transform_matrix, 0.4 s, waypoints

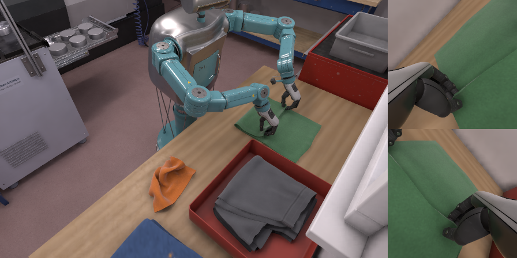R 569 -73 24, -19 -2 -98, 97 13 -19, 5, tips 15 38 124, 21 58 125, 4 59 125. L 571 148 25, -17 -1 -99, -98 -3 17, 8, tips 15 -37 123, 20 -59 125, 4 -60 125. Base. Camera 817 -874 867, -44 51 -74, 76 65 0
right matrix: -0.133 0.973 -0.188 0.569 0.991 0.130 -0.025 -0.073 0.001 -0.190 -0.982 0.024; gripper: 0.005; thumb: 0.015 0.038 0.124; index: 0.021 0.058 0.125; middle: 0.004 0.059 0.125
left matrix: 0.034 -0.985 -0.171 0.571 -0.999 -0.033 -0.008 0.148 0.002 0.172 -0.985 0.025; gripper: 0.008; thumb: 0.015 -0.037 0.123; index: 0.020 -0.059 0.125; middle: 0.004 -0.060 0.125
base: 0.000 0.000 0.000

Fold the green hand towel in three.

right matrix: -0.132 0.987 -0.087 0.577 0.991 0.132 -0.011 -0.071 0.001 -0.088 -0.996 0.025; gripper: 0.021; thumb: 0.015 0.028 0.124; index: 0.021 0.067 0.125; middle: 0.004 0.066 0.126
left matrix: 0.034 -0.997 -0.072 0.579 -0.999 -0.034 -0.006 0.148 0.004 0.072 -0.997 0.026; gripper: 0.024; thumb: 0.015 -0.026 0.124; index: 0.021 -0.068 0.125; middle: 0.004 -0.068 0.125
